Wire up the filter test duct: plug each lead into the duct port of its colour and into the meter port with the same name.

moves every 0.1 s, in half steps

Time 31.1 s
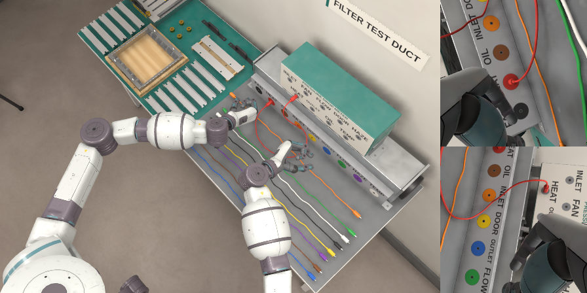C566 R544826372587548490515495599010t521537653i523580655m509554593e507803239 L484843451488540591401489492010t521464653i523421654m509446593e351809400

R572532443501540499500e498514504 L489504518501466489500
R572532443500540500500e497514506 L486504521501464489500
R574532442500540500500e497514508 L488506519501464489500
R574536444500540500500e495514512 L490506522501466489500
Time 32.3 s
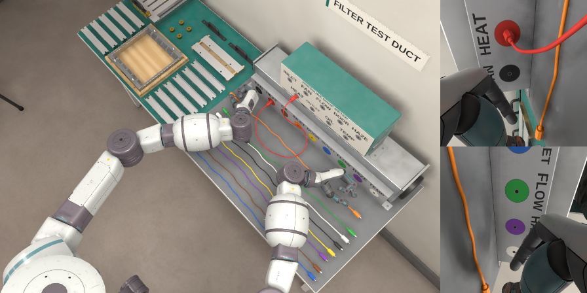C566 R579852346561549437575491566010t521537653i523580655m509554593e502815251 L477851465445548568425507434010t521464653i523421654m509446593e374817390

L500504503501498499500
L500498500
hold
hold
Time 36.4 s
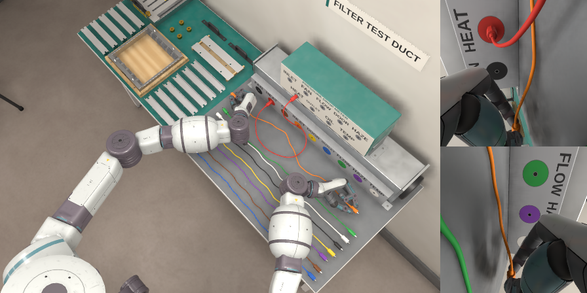C566 R580856340564547439572493569000t521544652i524573654m509556579e505818243 L475856465447548570423507437000t521456652i524427654m509445579e371820391

R436454539490472501500t501505499e511470485 L513440458500522503500e464466519
R427464542490468501500t501506499i501493498e509476481 L514440453500528503500t501492498i501509497
R423476540489466502500t501509498i501491497e508486479 L511446452499530501500t502489497i502511497
R426482537487464501500t502511497i502489497e508486482 L512448457500532500500t502487496i502512496
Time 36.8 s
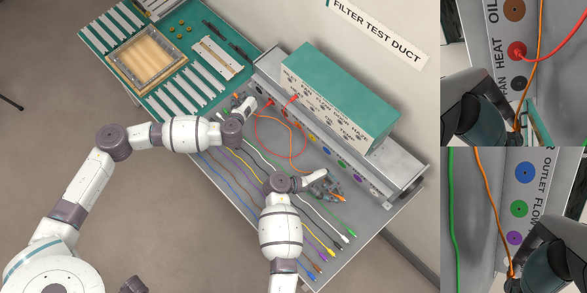C566 R566848348576543452554499584001t521543652i524573654m509556578e507813239 L478843455461547579412507453001t521457652i524427654m509444578e363814395

R427484536487464501500t502513496i502487496e507486483 L511454458500534500500t502485496i502514495
R426486534487464504500t502515495i502485495e506484486 L509456459500534503500t503483495i502516494
R426486534487466504500t502517494i502484494e505484488 L508456461500532503500t503481494i503518493
R427486536489466502500e505484490 L509458462499532501500
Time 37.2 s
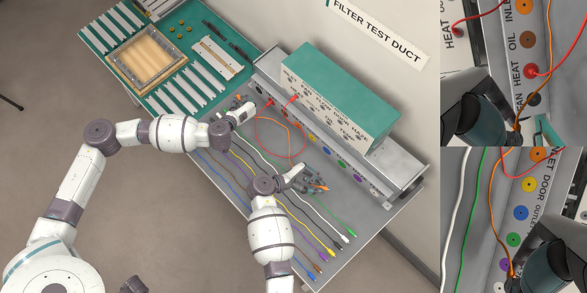C566 R551845356586540469531508595000t521544652i524573654m509556578e508810236 L481834447480546586403505475000t520456653i524428654m509444578e354809399

R427486536489464502500t502518494i503482493e503486494 L509458462499534501500
R427486536489464502500e503484494 L509458462499534501500
R427486536489464502500e501482499 L509456462500534500500
R429486535487464504500e501480499 L509458462500534500500
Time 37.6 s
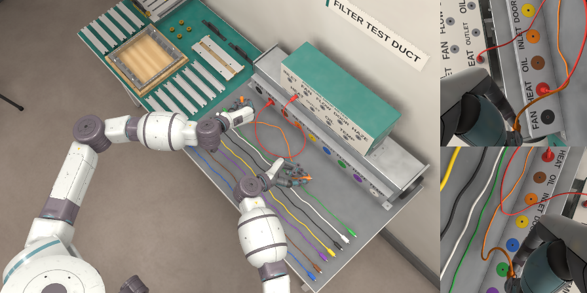C566 R538842364591539486509515598000t520544652i524572654m509556578e508806235 L484826440498546589400504496000t520456653i525428654m509444578e345805401

R429486535487464504500e501478501 L509458465500534503500
R429484535489464502500e500478506 L510456464500534503500
R429484535489464502500e498478510 L510458464499534501500
R430484536489464502500e498476510 L509456465499534501500
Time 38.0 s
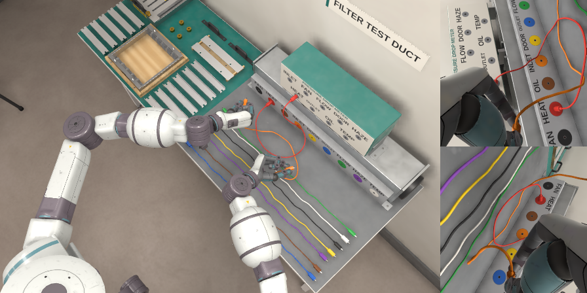C566 R521839373591540508480525595000t520544652i524572654m509556578e508802236 L487816431521545586403503523000t520456653i525428654m509444578e339800402

R430486536487464504500e496476514 L509458465499534501500
R434486538487464504500e497474511 L510458467499534501500
R438488539489464502500e495474515 L513458467499534501500
R452496546489464502500 L517458471499534501500
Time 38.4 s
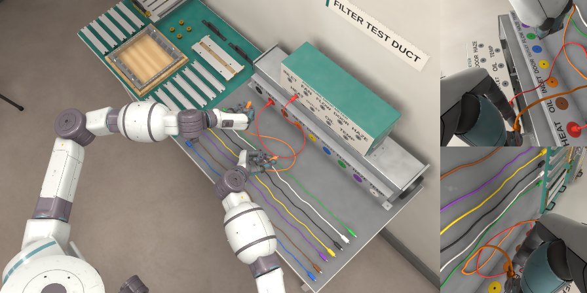C566 R506836381586542528457533584000t520544652i524572654m509556578e508796239 L490807423541546579411502545000t520456653i525428654m509444578e334794403

R472504552489466502500 L524460479499534501500
R511520563491472502500 L538460495499534501500t505482494
R547536568494480503500 L553466511499532501500
R569546570496488501500e484512544 L568472530499528501500
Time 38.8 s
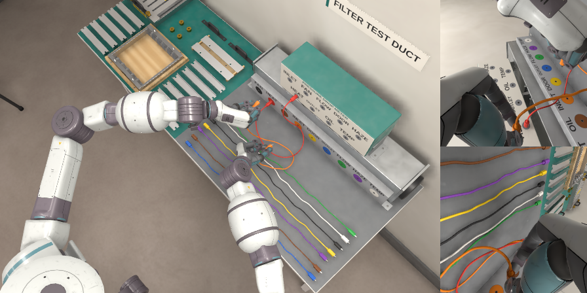C566 R505838392579545541442538572000t520544652i524572654m509556578e505796246 L496800420556546569422501563000t520456653i525428654m509444578e337787402

R573550569499494501500e479516554 L576482545500522500500
R572546567500496500500e476522557 L571490552500516500500
R568544563e474526555 L562496551500510500500
R557538554e475524552 L551498545500506500500
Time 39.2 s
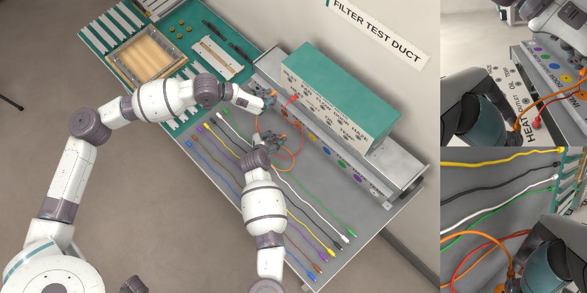C566 R521849408577547543438539568000t520544652i524572654m509556578e500799257 L513796430565547559433501574000t521456653i525428654m509444578e353789399

R549532545500500500500 L545498538501504499500
R538524533 L534498529503504500500t504485495i502515495
R527518524 L523502520t504487496i502513496
R514510512 L512498511t503489496i501511496
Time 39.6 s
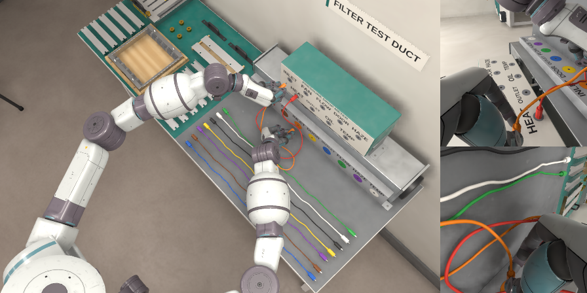C566 R529854416577547544438539568000t520544652i524572654m509556578e496803265 L520797436567547557435500576000t521456653i525427654m509444578e364792396

Rt503512496i502488496 Lt503493498i500507497
R500500500t502507498i501494498
Li501507498
hold
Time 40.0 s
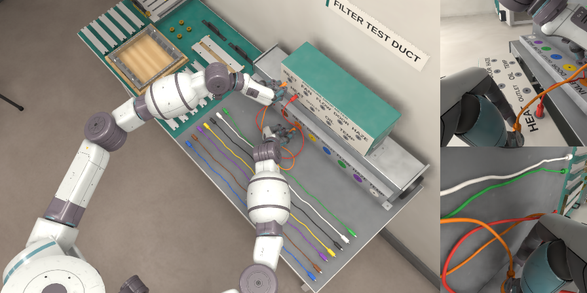C566 R529854417577547544438539568001t521543652i524573654m509556578e495804266 L521796437567547558435500576001t522457653i524427654m509444578e365792396

L501502501
hold
R501498501 L503498503499502501500
R505496506501498499500 L505496506496508504500
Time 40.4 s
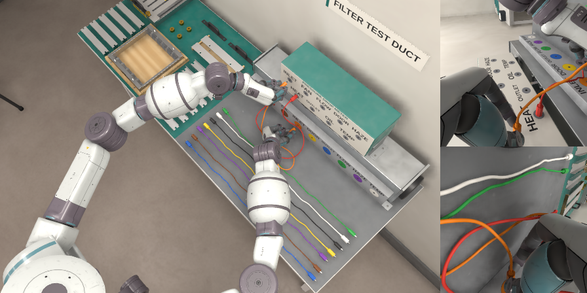C566 R529855417577547543438539568001t521544652i524573654m509556578e495804266 L521796437567547557435500576001t522457653i524427654m509444578e366792396

R508496509503496497500 L508496506494508505500t500493498
R510500508 L510500508
R510500508 L510500508499502501500
R511500509 L511502509
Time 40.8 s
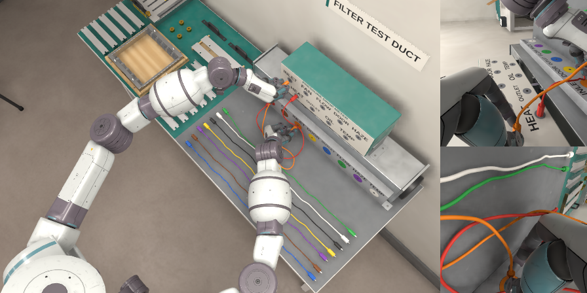C566 R531854419577545545437539567001t521544652i524573654m509556578e494804267 L523796438568551553438500579001t522457653i524427654m509444578e371792393

R510500508 L508502509
Rt501508498i501492498 L507502505t501491498i502510497
Rt501510497i501489497 Lt501489497i502512496
Rt501512496i502487496 Lt501487496i502514495
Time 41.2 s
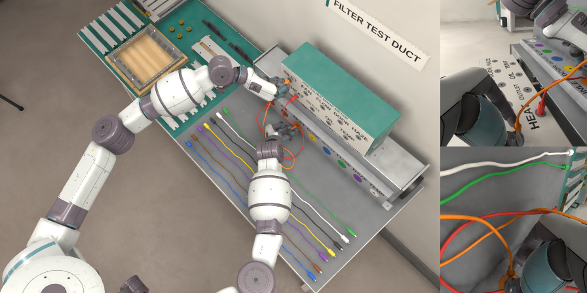C566 R532854419577545545437539568001t521544652i524573654m509556578e494805268 L524796439568551553439501579001t522457653i524427654m509444578e372792393

Rt502514496i503486495 Lt500484495i502515494
R506502503500502500500t503523492i504477491m500500501 L504504504500498500500t502475491i504524490m500500501
R508504506t504530488i505471487 L507504505500494500500t503470488i506529487
R510504508501504499500 L508506506500494500500
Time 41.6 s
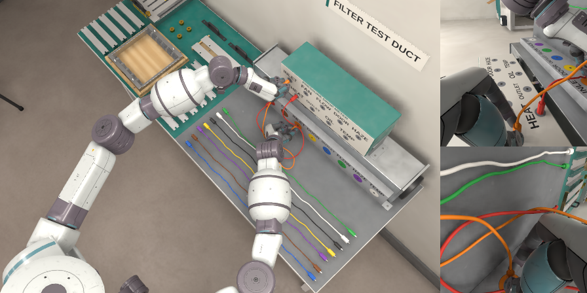C566 R532854420577545545438539568000t522544652i524572654m509556579e493805269 L524796439567551554437501578000t522456653i524428654m509444579e372792393

R511506506i505471487 L510506508500496500500t503470488
R512506508 L511508509500496500500m500500499
R515506508 L511508509
R517508509 L512508511
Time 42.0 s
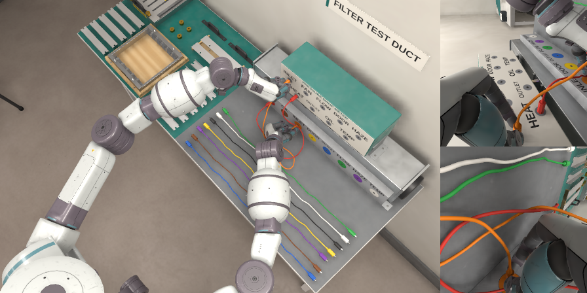C566 R532854420578545544439539569000t522545652i526572654m509556579e493805270 L524796439566551556435501576000t522456653i524429654m509444579e373792392

R518510508 L512510513
R519510510 L512512513e509498495
R521510511 L514512512e509496495
L514510512e509496495
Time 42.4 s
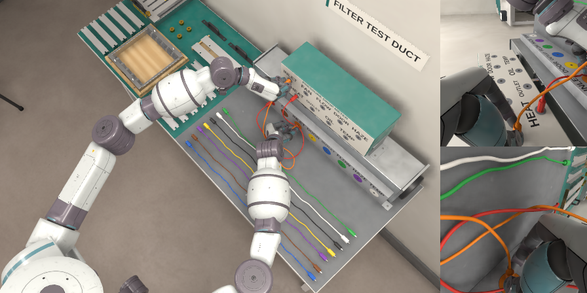C566 R533854420578544544439539569000t522545652i526572654m509556579e492805270 L525796440566551556435501576000t522456653i524429654m509444578e374791392

R518510508
L509508510
R515508508
hold
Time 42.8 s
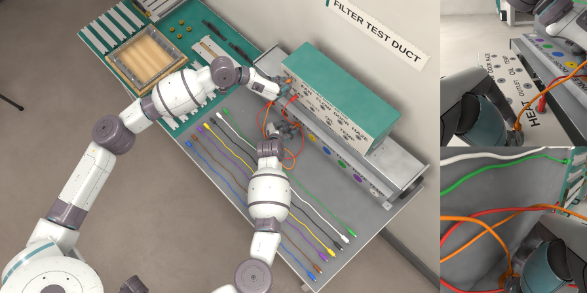C566 R533854421578544544439538569000t522545652i526572654m509556579e492805271 L525796440566551556435501576000t522456653i524429654m509444578e374791392

hold
hold
R512508505t503527489i503473488m500499501 L508508506t501484495i503515495
R510506502t501513496i501486495m500498506 L505506506t500499500i500501500
R508506500t500498500i498501499m500501509 L504506504t500501500i500499500
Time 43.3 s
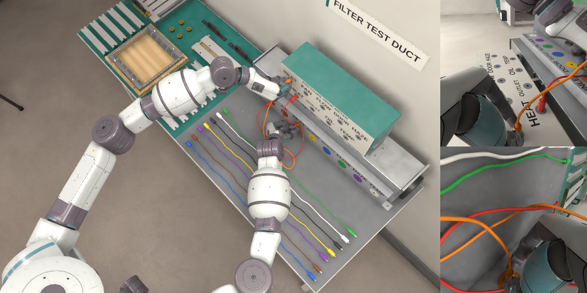C566 R533854421578544544439538569000t522545652i528572654m509555580e492805271 L525796440566551556435501576000t522456653i524428654m509444578e374790392

R507506499t500492501i497507501m500500511 L503504503
R504502499t500491501i497507501 L501504501t500500499
R499498496i497506501m500499505 L499502499t500501500i500499500
R488490489t500498501i499502500e509484486 L489498491t500503500i499497500
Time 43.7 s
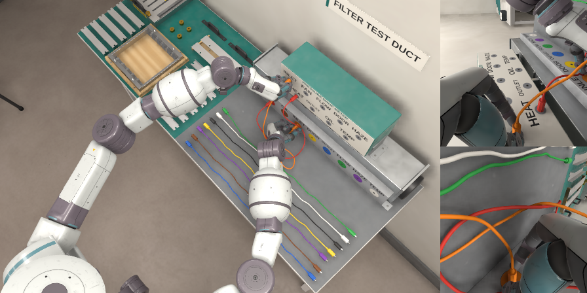C566 R534854421578545544439539569010t521537653i524579655m509555592e493805270 L525796440566551556435501576003t521459653i524426654m509444578e373790392

R478482482500502500500i500499500 L478496482
R466470474t500501500i500499500 L467492473500498500500i500499500
R457466464500502500500 L458492465500496500500t501502500i500499500m500501506
R449456455500502500500 L448490458500496500500t500502500i499498500m500501505e428482525
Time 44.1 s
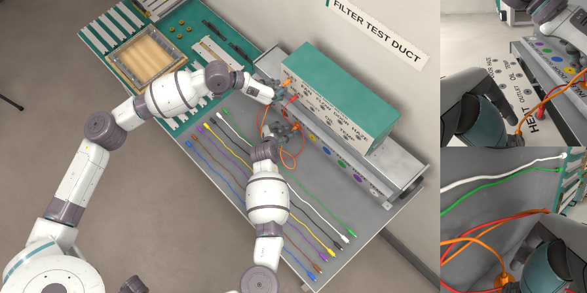C566 R527849415579544543440539570010t521537653i523580655m509554593e497800263 L519795435565551557434500575007t521462653i524424654m509445580e364789396

R439450447501504501500 L440492449500494500500m500501509e415476523
R431446444501504501500 L431494444500490500500i500498501m500500506e408474521
R428440441501504501500 L424498442500486500500m500499505e407468516
R431448436500506500500 L426512454500478500500m500500503
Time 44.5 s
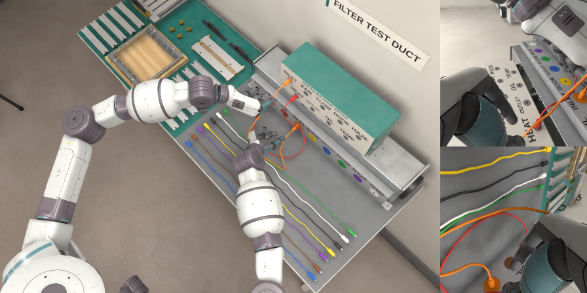C566 R514838403579544542441538572010t521537653i523580655m509554593e502794253 L505794424560550562428500570009t521463653i523421655m509445588e345784400

R441444432503510500500 L434518465499470499500m500500503
R456456421506518500500 L449534482499468499500
R477464415508524500500 L465536500499466499500m500500502
R509482417508532500500e517496453 L477538513500466500500
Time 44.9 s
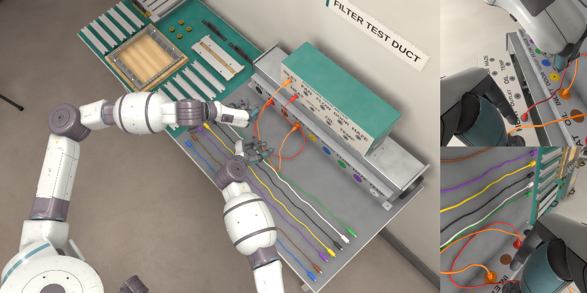C566 R504828387584542535450534579010t521537653i523580655m509554593e506791242 L493799420546549574415501552009t521463653i524421655m509446591e335783402

R538500425511536501500e515506457 L484540515501466499500e511520501
R557514435511538501500 L486542518501464499500e514520501
R568520441511538501500 L486538521500464497500e521522500
R572524443511538498500 L485540519501466499500e526522498
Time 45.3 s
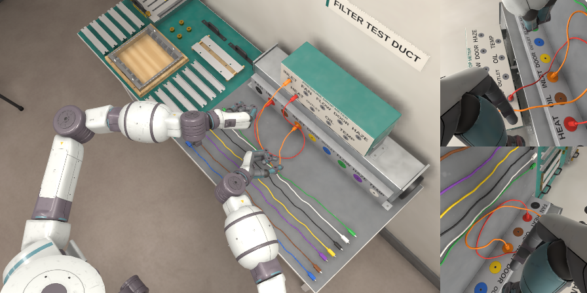C566 R515830372590541516472527592010t521537653i523580655m509554593e509794233 L488808424527549583405503530009t521463653i524421655m509446592e338788402

R574526444511536498500 L485542522501466499500e523520498
R572524446513536499500 L486540521501464499500
R572524446513536499500 L485542519501464499500
R574522444511536498500 L486540521501466499500
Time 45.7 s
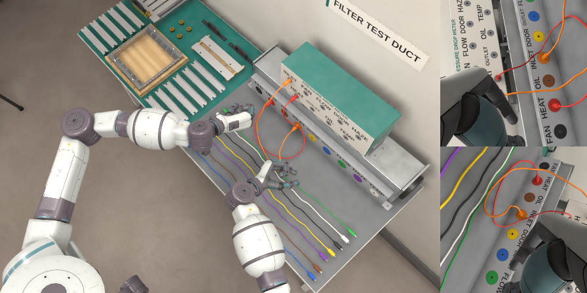C566 R530834360592540496497518598010t521537653i523580655m509554593e510800227 L484816429506548587400504505009t521463653i524421655m509446592e343792402

R571524444511536498500e502520485 L485542522501466499500
R571522444513536499500e502516485 L485540522500464500500
R572522446513536499500e502516485 L485540522500464500500
R574524444511536498500 L486544521500464500500
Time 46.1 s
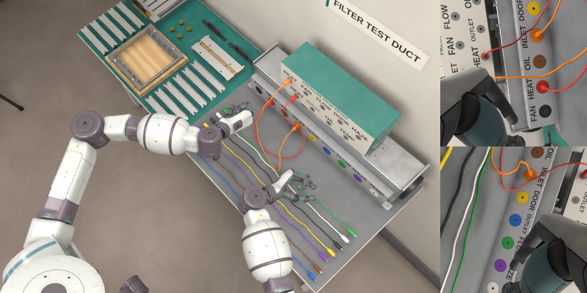C566 R545839347588541476523509597010t521537653i523580655m509554593e511804223 L480824433485548586402505480009t521463653i524421655m509446592e350797400

R574524444511536498500 L485546522503466500500
R574524444513536499500e499520493 L486548523503466500500e543516488
R572522446513536499500e499516496 L485552525500466500500
R566524448511536501500e499516501 L486554523500466500500
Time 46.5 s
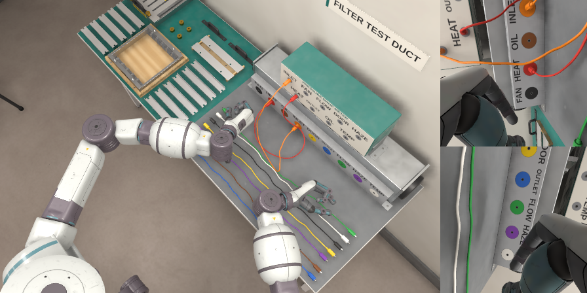C566 R560844335579544458547500588010t521537653i523580655m509554593e511808221 L476834438465548581410506457009t521463653i524421655m509446592e358801398

R562528452510534499500e498518507 L485560522500468500500
R550528463510532499500 L486562521501472499500
R538528471509528498500 L488558519501476499500
R525526480507520499500 L489550515500482500500
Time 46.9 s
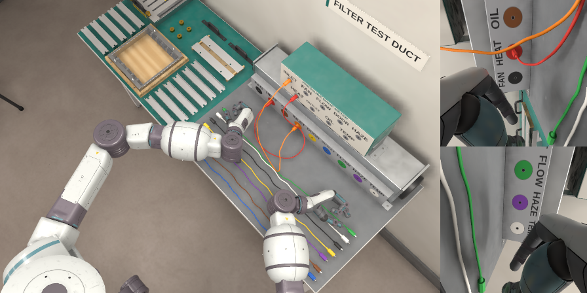C566 R571850326568547444567494574010t521537653i523580655m509554593e510812223 L472846442450548572421507439009t521463653i524421655m509446592e366807395

R515520487504514499500 L494540511500488500500
R507510493504508499500 L495522507501494501500
hold
R500500500500500500500 L500498500500500500500
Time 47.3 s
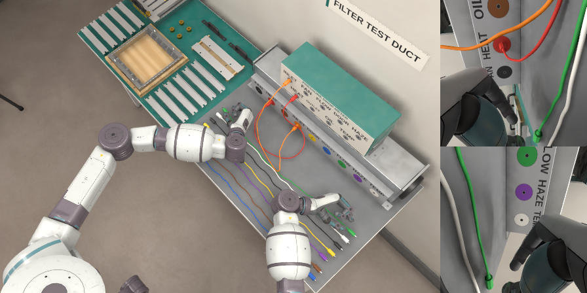C566 R573853324564549441571491569010t521537653i523580655m509554593e510815224 L471852444445548569424507435009t521463653i524421655m509446592e368811394

hold
hold
hold
L501500499
hold
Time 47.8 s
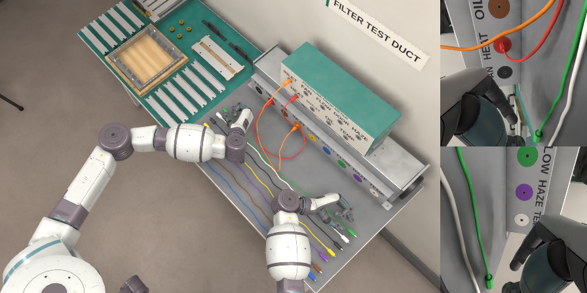C566 R573853324564549440571492570010t521537653i523580655m509554593e510815224 L471852444445548569424507435009t521463653i524421655m509446592e368811394

hold
hold
L497510497500506500500
R499504501500502500500 L495518494501512499500e474500510
R500520506500506500500 L490524495501516499500
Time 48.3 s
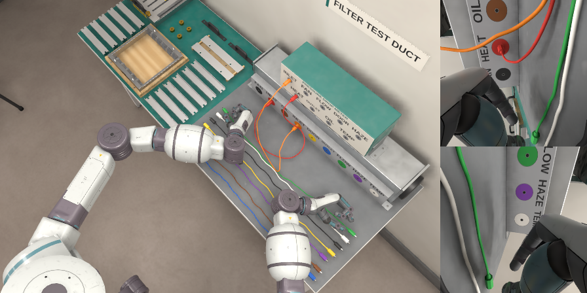C566 R573853324564549440572492569010t521537653i523580655m509554593e510815224 L471854443448548571422507438009t521463653i524421655m509446592e366811395

R500538508500510500500 L490524498500516497500
R503544503499508499500e493514525 L493532501
R507538496 L493534507
R513524488 L491524511
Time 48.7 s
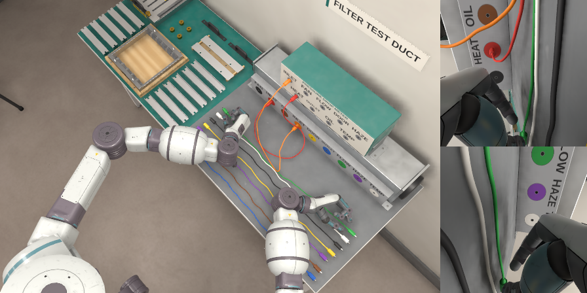C566 R573860324561548437575491566010t521537653i523580655m509554593e509818228 L469859444454548575418508444009t521463653i524421655m509446592e361813396

R514516482 L489514515
R514506482 L488506519
R514506482 L486506521
R514504485 L488504519
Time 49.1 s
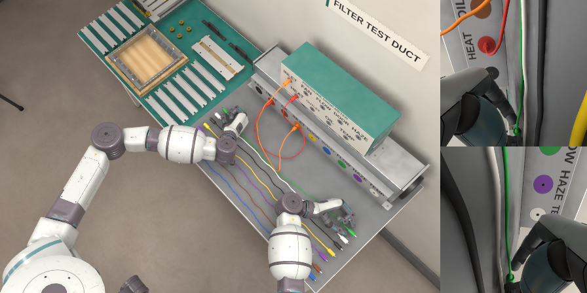C566 R576863321561548437575491566010t521537653i523580655m509554593e509819225 L467861446454548575418508444009t521463653i524421655m509446592e358814397

R512504486 L489504515
L494504508t501500501
Rt502500500
Lt502501501
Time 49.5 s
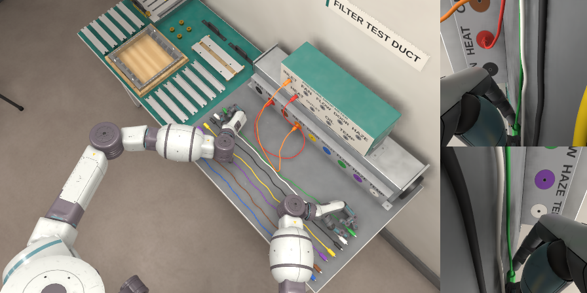C566 R578863319561548437575491566010t520537653i523580655m509554593e509819224 L465862449454548574418508444009t520463653i524421655m509446592e357814397

hold
hold
Rt502501501i500497500 Lt502498500i500502500
Rt502504500i501494500 Lt501494500i500505500
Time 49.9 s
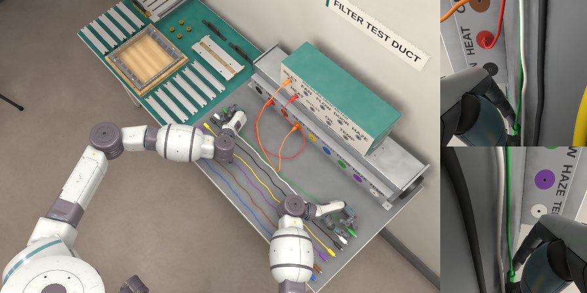C566 R578863319561548437575491566008t520538653i523578655m509554593e509819224 L465862449454548574418508444008t520462653i524422655m509446592e357814397

Rt502505500i501494500 Li500505500
R503504500t502506500i501494500 Lt501494500i500506500
Rt501505500i500494500 Lt502494500i501506500
Rt501501500 Lt502495499i501505499
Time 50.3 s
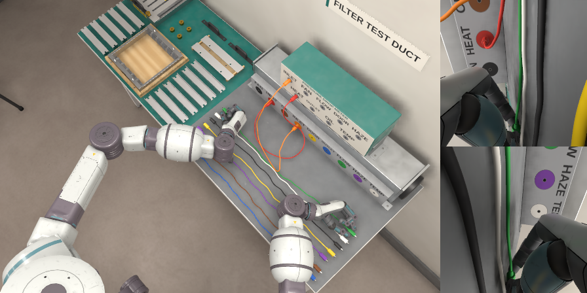C566 R578863319561548437575491566002t520541654i524573656m509554593e509819224 L465862449454548575418508444001t520457654i524426656m509446592e357814397

Rt502508498i502491497m500500498 Lt502488496i502512496m500500497
Rt503516495i503484494m500499496 Lt503480493i503519492m500501496
Rt504522492i504478491 Lt504479492i504521491m500500496
Rm500500496 Lt504478492i504522491m500500496
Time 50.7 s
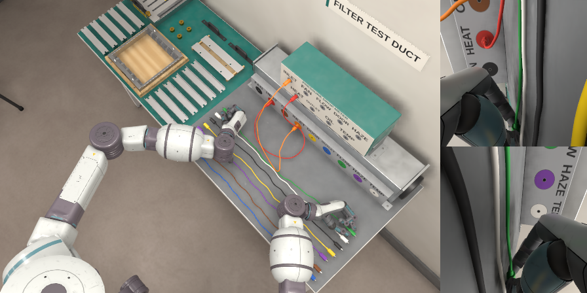C566 R578863319561548437575491566000t520543653i524572655m509554589e509819224 L465862449454548575418509444000t520455653i524427655m509446588e357814397

Rt503521493i504477491m500500496 Li504522492m500500496
Rm500500496 Lt504479493m500500496
Rm500500496 Lm500500496
R500502500 L501502499499502501500
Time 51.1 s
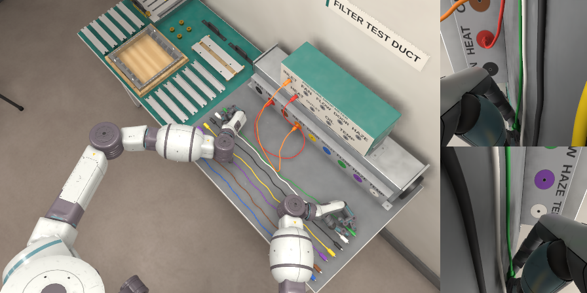C566 R578863319561548437575491566000t519544653i524572655m509554584e509819224 L465862449454548575418509444000t520455653i525427655m509446583e357814397

R494490505m500500496 L506490495m500500496e501486501
R489476512499496501500 L509476486500504503500
R482458522496490501500t504518495i503480493m500500497 L518454475501508501500t504482494i503519493m500499497
R476450527493486501500t503511497i502486495m500501497e504468504 L523442466500512503500t503488497i501513496
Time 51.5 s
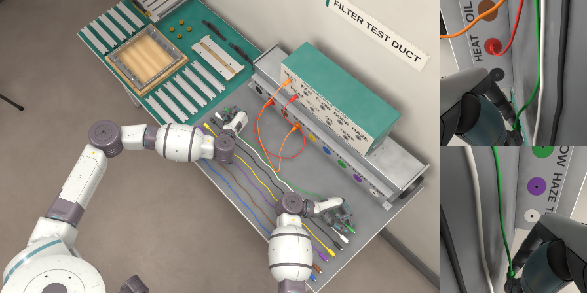C566 R575857322564547439572493569000t519543653i524571655m509554580e510817224 L468856445457547577415508448000t520456653i526427655m509445579e357811398

R473454535490478501500t504509498i502489497 L531434453500520503500t503490498i500511497m500499499
R475466538487472501500t503510497m500502499 L538432444500526506500e500464503
R478482539486468502500t503512497i502488496 L544436439501532507500t503489497e500462503
R481488536486466502500 L550438436501536507500t503487496i502513496e497462503
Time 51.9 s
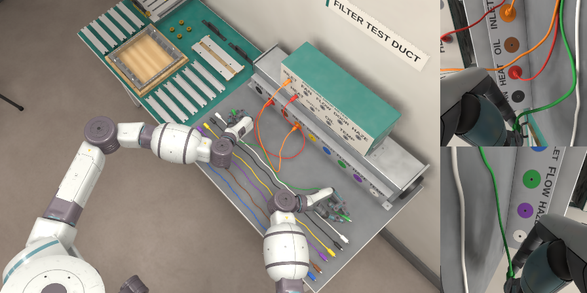C566 R571851331575542449556501583001t520542653i524571656m509556579e510811224 L477842434471545584406504466000t520457654i524427655m509444578e357804398

R483496532486464502500 L547446436501538507500t503485495i502515495e497468503
R484498533486464502500t503514496i502486495 L546444437501538507500t504483494i503517494e499468501
R486500532486466502500t503516495i502484494 L546448437500538508500t504481494i504519493e500468500
R486500532484466501500t503518494i503482493 L547446439501538507500t504479493i504521492e501466499
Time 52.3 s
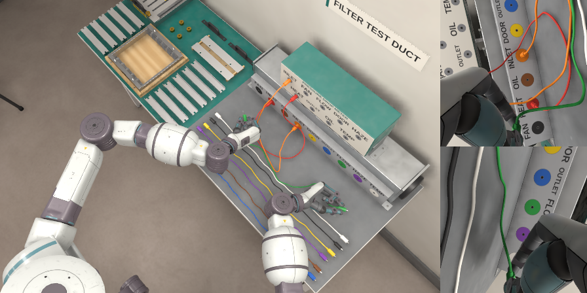C566 R568850338585538464534511593001t520542653i524571655m509556579e511809221 L488830421492543590400498492000t520456653i525428655m509444578e357797399

R486502529483464502500t504520493i504480492 L547448439501538507500t504478492i503522491
R487502530484464503500t504522493i504478492 L547448439500538508500
R487500530486466502500 L547448442500538508500
R486498532486466502500 L548446440501538507500e509460495
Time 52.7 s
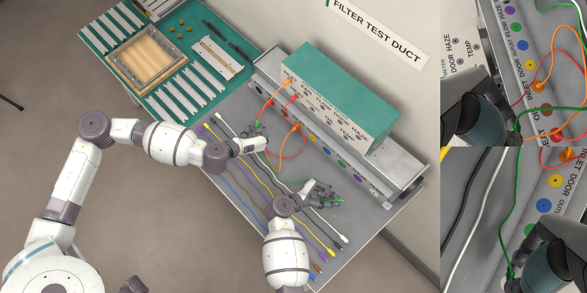C566 R565850345592535482510523597000t520543653i525571656m509556579e512806218 L499819408514542589402492519000t520456653i524428655m509444578e358791398

R486498532486464502500i503478491 L548448440501538507500
R487498530486464502500 L548446440501538507500
R489500529486466502500 L547446442500538508500
R488498532484466503500e501470501 L548446446500538508500
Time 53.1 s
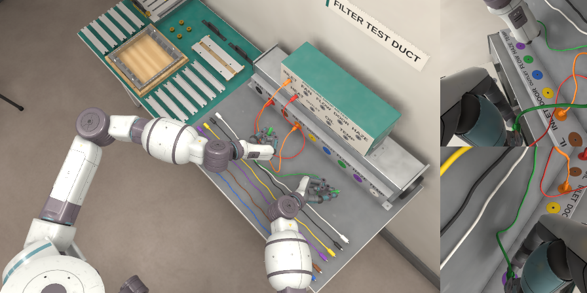C566 R562850352594535502486533593000t520543653i525571655m509556579e512803217 L510808395535543583412486545000t520456653i524428655m509444578e361783396

R488500532484464503500e501466504 L559448458500538508500e526456484
R490500533484464503500e500466508 L572452473500538508500e538458479
R494502532484466503500 L585460499500534506500e551470476
R497502535486466502500t506522492 L594470526500528506500e561484472
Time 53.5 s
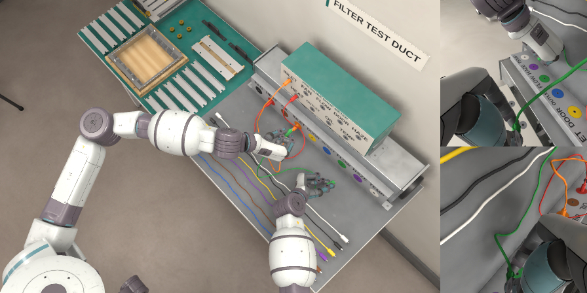C566 R560850359591537518466543584000t519543653i525570655m509556579e512796219 L523799389551544574425482563000t520456653i524428655m509444578e368775392

R504506537486466502500 L592486549500520503500e571498468
R509508540486468502500 L586492557499514501500
R521510541487472501500 L571498557500510500500
R529514538489478502500 L557502551500506500500
